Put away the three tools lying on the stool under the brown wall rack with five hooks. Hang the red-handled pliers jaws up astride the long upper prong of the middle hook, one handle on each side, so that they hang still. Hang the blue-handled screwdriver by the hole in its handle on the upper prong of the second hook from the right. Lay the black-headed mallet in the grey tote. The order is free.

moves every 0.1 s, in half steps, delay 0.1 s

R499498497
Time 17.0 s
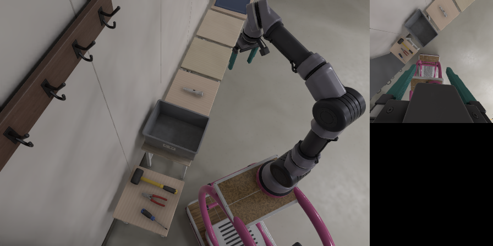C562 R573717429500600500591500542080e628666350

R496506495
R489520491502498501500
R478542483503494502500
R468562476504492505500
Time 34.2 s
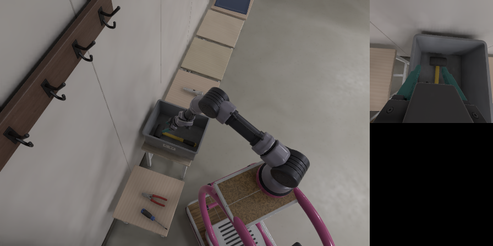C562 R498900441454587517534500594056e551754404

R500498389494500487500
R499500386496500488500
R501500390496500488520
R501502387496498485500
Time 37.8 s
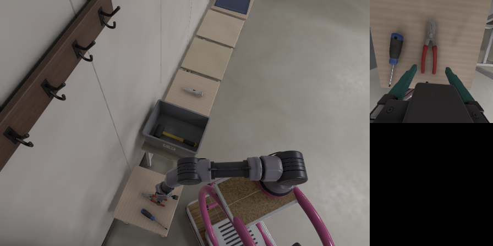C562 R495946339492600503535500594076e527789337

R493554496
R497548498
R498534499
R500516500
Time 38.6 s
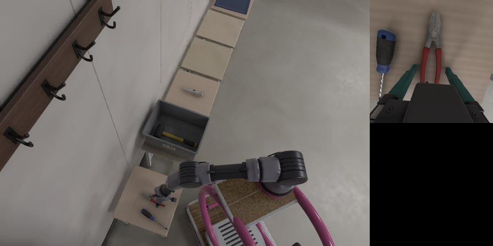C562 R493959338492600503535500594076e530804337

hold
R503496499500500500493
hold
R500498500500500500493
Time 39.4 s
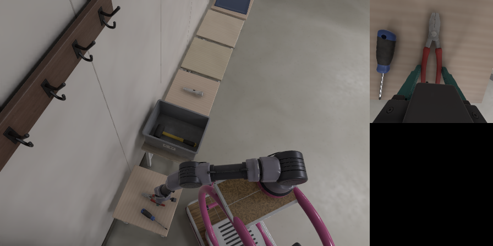C562 R493959338492600503534500594055e530804337

R500498500499500502504
hold
hold
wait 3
R501482498
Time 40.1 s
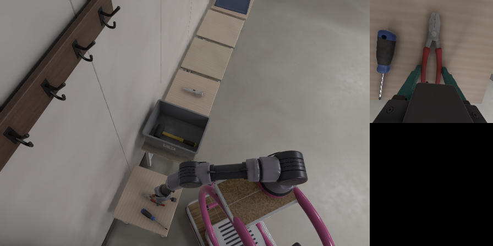C562 R493959338492600503534500594054e530803337

R501464498
R500434500
R500410500
R494390498502500501500
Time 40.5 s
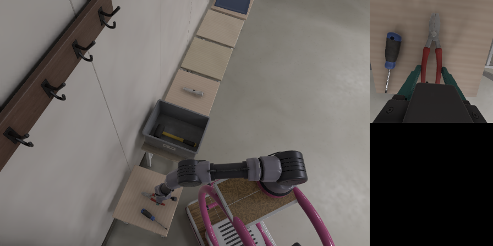C562 R493950338492600503535500594054e529796337

R491386499502500504500
R488384499502500504500
R486386500503500507500
R484384499503500507500
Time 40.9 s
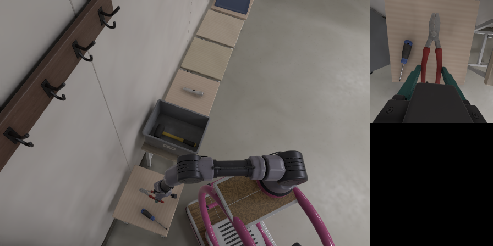C562 R491926338489599504535500594054e527773334

R487386498503500507500
R486386500503500507500
R484386499503500507500
R484386499503500507500
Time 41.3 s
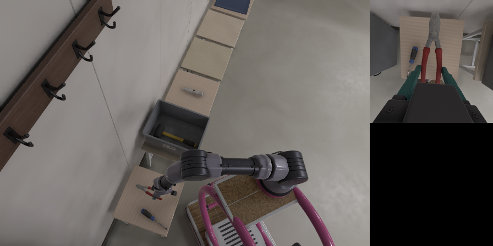C562 R488902338484598506535500594054e530750331

R484384499503500507500
R486386500503500507500e536408500
R486386500503500507500e540410501
R486386500503500509500e545414494
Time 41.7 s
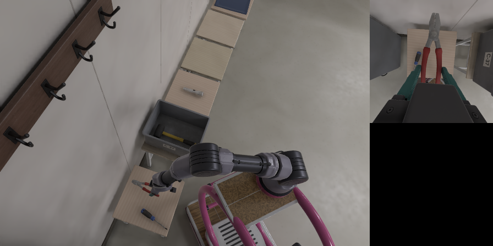C562 R484879338479597507534500594054e536730330

R485384497505500511500e550416490
R484384499505500511500e553420490
R484386499505500511500e555426486
R484386499504500512500
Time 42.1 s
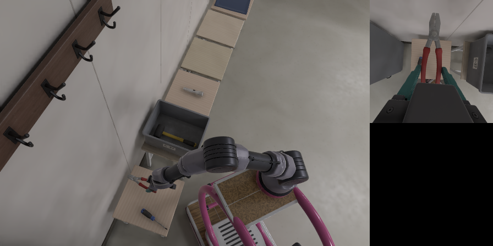C562 R481855338472595510534500594054e547712329

R484384499504500515500
R484386499504500515500
R484384499506500516500
R486384500506500516500
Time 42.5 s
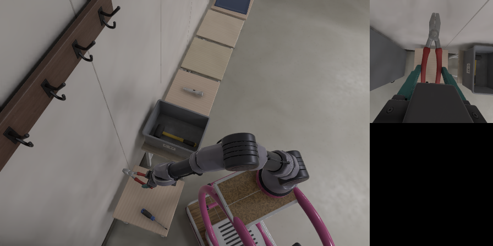C562 R477831338463592513534500594054e560698326

R484384499508500517500
R483384501507500519500
R481382499508500520500
R483382501507500522500
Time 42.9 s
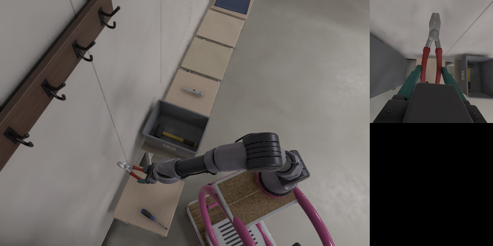C562 R473807338451585518534500594054e573687322

R482384498507500522500
R483382501509500523500
R483382501510500524500
R483382501508500524500
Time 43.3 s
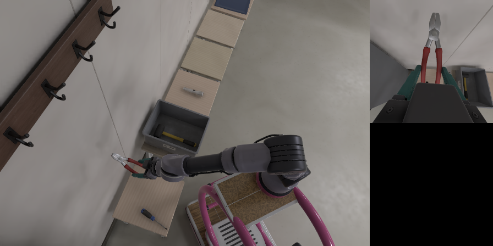C562 R469782338439576522534500594054e587680318

R482380498508500524500
R483382501510500524500
R482380498509500526500
R484382499508500524500
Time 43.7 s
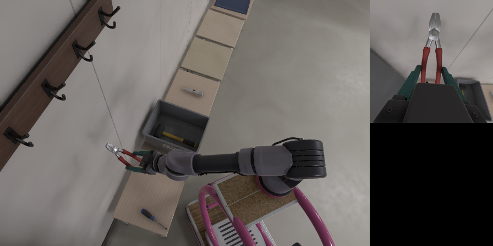C562 R466758338427563526534500594054e598676313

R484380499508500524500
R483380501509502526500
R484380499509502526500
R483380496509500523500
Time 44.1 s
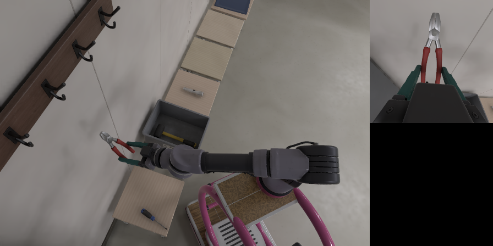C562 R462733338417547530534500594054e606674309

R484380499509500523500
R486380500509500526500
R485380497509500526500
R487380498509500523500
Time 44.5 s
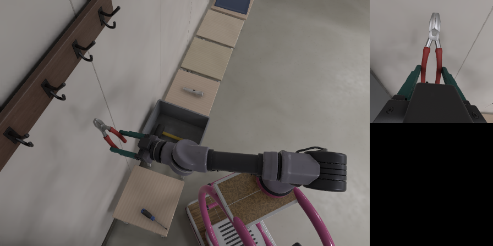C562 R458708338411531532534500594054e610674305

R486380500507500522500
R487382501507500522500
R489382502507500522500
R490382501507500519500e492498512
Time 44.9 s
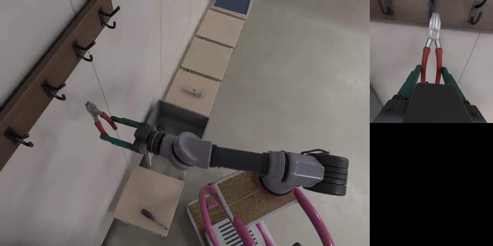C562 R455683338407515534534500594054e611675303

R490382501505500518500e487496523
R491380503506500516500
R491382499506500516500
R492388502504500515500
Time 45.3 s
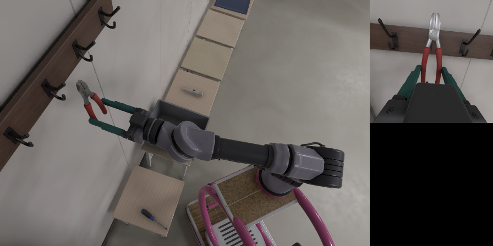C562 R453658339406503534534500594054e609674308

R493398500506500513500
R496424502505500511500
R498450499
R501474498
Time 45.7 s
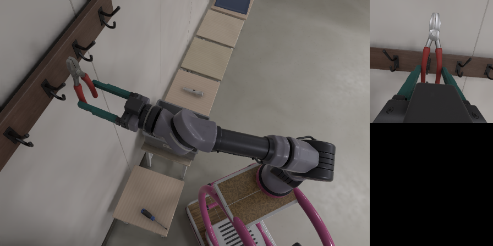C562 R451640339406494534534500594054e604674312

R503486499501500503500
hold
R501496498
hold
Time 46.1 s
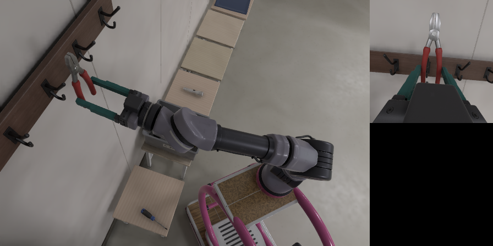C562 R451638339406493534534500594054e603674313

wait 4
R504496498
hold
hold
R502498497
hold
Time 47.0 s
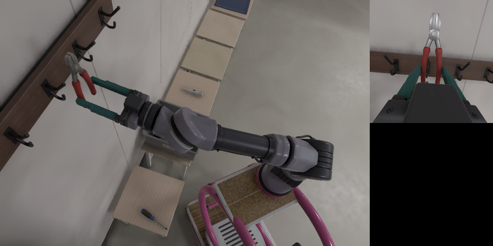C562 R451638339406493534534500594054e603674313

R499498497
R489498498498498503500
R474500495
R452504499499498504500
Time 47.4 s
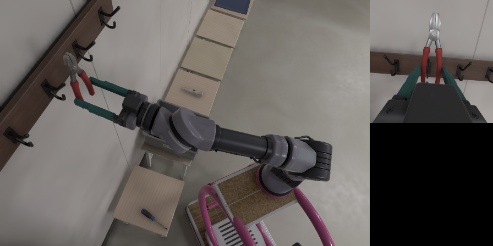C562 R450638339406493534534501594054e602674313

R434508509499498504500
R431518516
R439530519
R455544513
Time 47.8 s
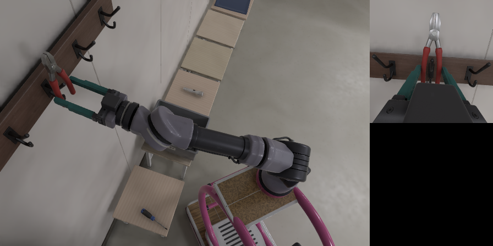C562 R436642341406491533533502594054e589679313

R472552510
R486550503
R496544502
R501536498
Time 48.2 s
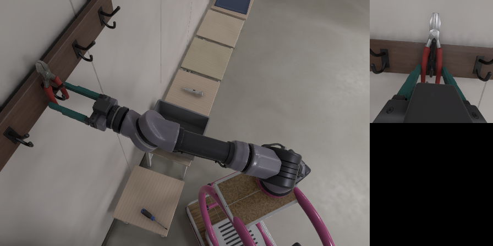C562 R430653343406491532532502595054e583684310

R503526499
R503522499
R503518499
R504510498
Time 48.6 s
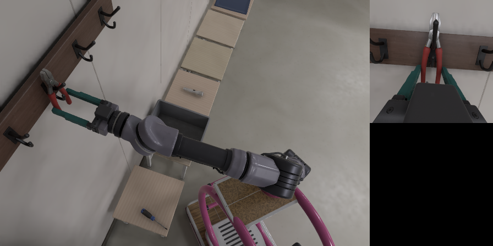C562 R430659344406491533533502595054e583686304

R503502499
hold
hold
R504498498500500500526
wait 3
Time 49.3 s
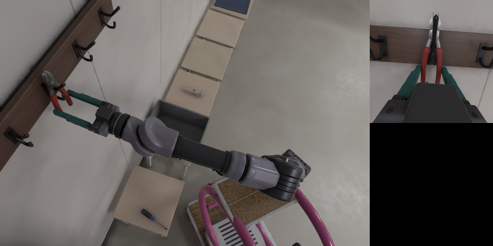C562 R430660344406491533533502594054e583686303

hold
hold
R506498499
R518498495
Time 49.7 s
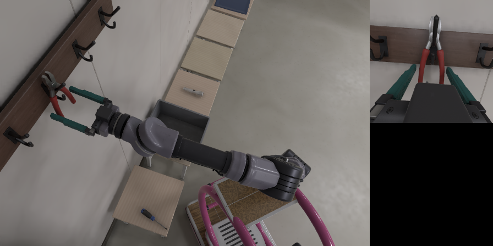C562 R430660343406491533533502595080e583686303

R535498487
R563500477
R583510469501498496500
R584538467500498486500
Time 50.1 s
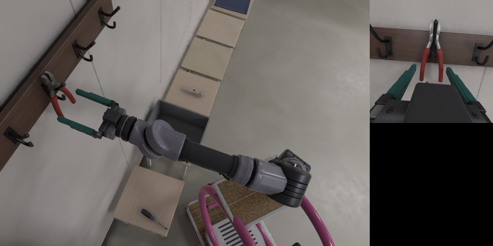C562 R437661341406491533533502595080e589685297

R572572476497498476500
R545600480495496468500
R524614485497496462500
R515618488498494460500
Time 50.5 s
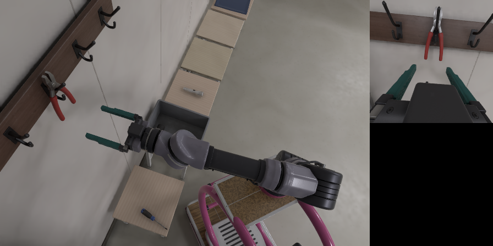C562 R451675335405506530530499595080e607678298

R514618486496494459500
R516616487495494461500
R517618485496494459500
R519618486496494459500
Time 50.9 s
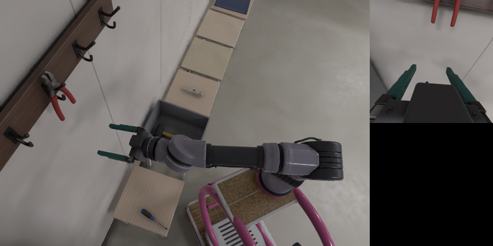C562 R454700333409533526525494597080e608672313

R519616486495494461500
R519616486495494461500
R518618488496494459500
R519616489496494459500
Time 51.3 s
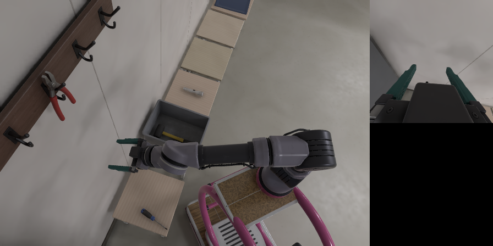C562 R457725330422559521519490598080e603673319

R521616487495494461500
R521616487495494461500
R521614487496494459500
R521614487496494459500
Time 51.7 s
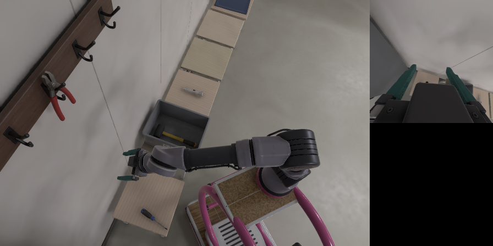C562 R461750327441579516512489599080e593676320

R521610487497494462500e435536490
R522610488497494462500
R522610488497494462500
R523612491495496461500
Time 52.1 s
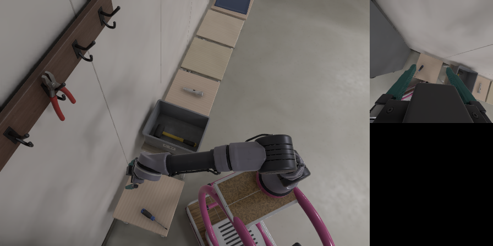C562 R465775325465593511504489599080e579684319

R522610488497494462500
R522612488498490463500
R523610487498488463500
R523610491500486464500e426580491
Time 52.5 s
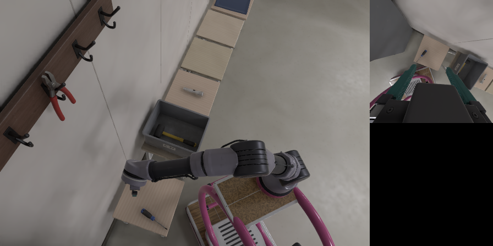C562 R469799322492599508496492600080e563696319

R521602490501484467500e433580492
R514564493502488479500e456550512
R507522500500496493500e481514535
Re493496546
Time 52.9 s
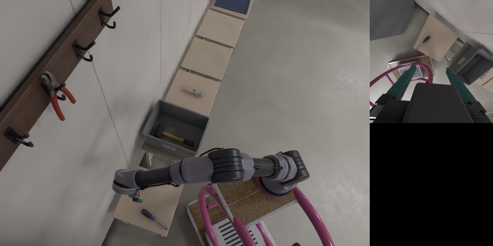C562 R473819321514599508485494599080e550710319

R503496499e493496546
Re494498544
R503500499500498500493e491504542
R508536498501490491500e474532524
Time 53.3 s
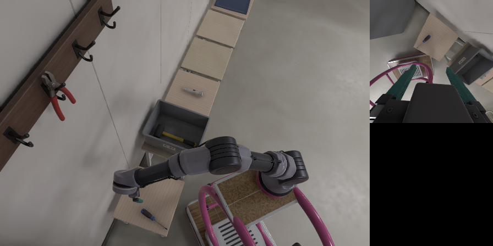C562 R473819321515599508485494599080e548710328

R514576493502480479500
R516596491501472477493
R514590493502466479500
R516580494501464484493
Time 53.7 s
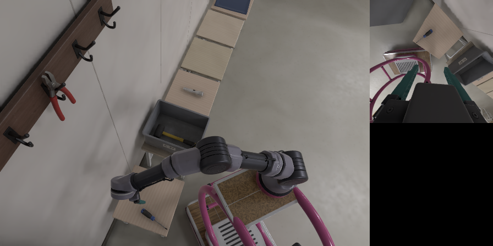C562 R475833320525596511471496596068e541721330

R513572494501462488500
R509564497500462493493
R507556497501462496500
R507550497499460497500
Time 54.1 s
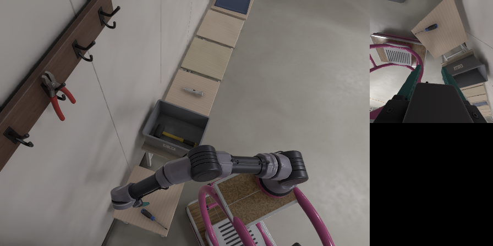C562 R477849319530593519446500584054e535733327

R504546498500460500500
R504544498499462502500
R504542498499462502500
R504542498502460501500
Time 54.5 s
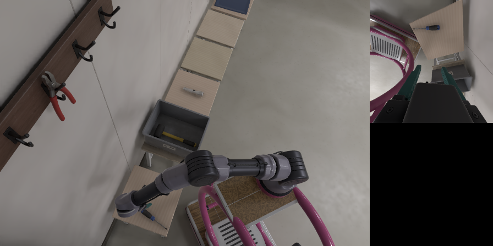C562 R478860318524593527425501566054e534738325

R503544495502460501500
R504544498499460502500
R504542498499462502500
R503542495500462500500
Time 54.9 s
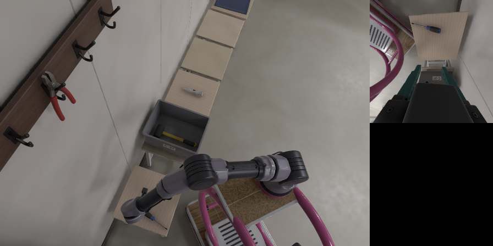C562 R478869318515593533409501541054e533742322

R503542495500460500500
R504544498499460502500
R502542497499460502500
R502544497500460500500
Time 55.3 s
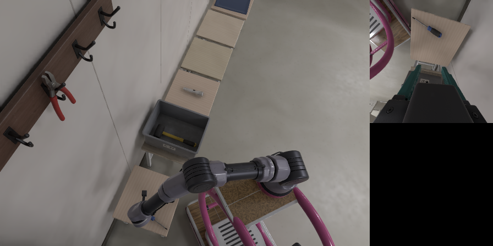C562 R478879317505593535401501513054e532745320

R503544495501462503500
R503544495501462503500
R502542494499460502500
R502542497500460500500
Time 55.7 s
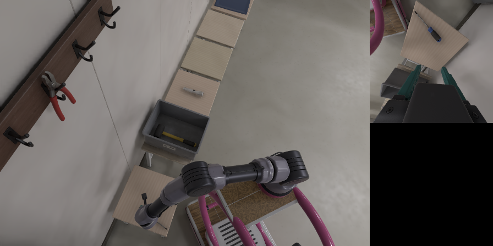C562 R479889316494593535401500484054e532749317

R503542495500460500500
R503544492500460500500
R503548495501462503500
R502554494502462504500
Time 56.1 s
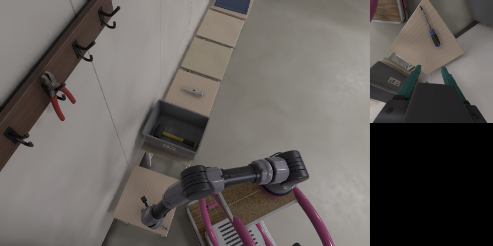C562 R479899315485593532410501456054e531754315

R502562494506462506500
R501576496509464511500
R499588497512466515500
R497598498514470519500e549620384
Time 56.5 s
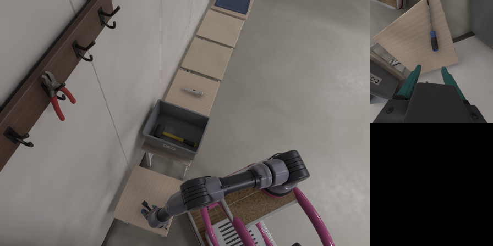C562 R479913314473591530425500433054e533765304

R494602498519474522500e557640401
R493602500519478525500
R491594499517482526500
R494570498513488521500
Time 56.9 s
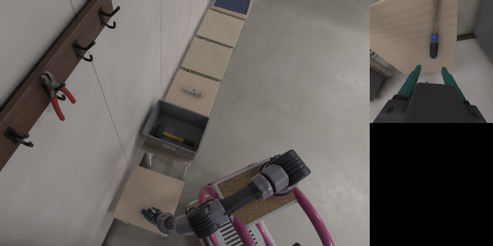C562 R478934315455582534440500420054e543792285

R497542498508492513500
R498520499504496508500
R499510502501498506500
hold
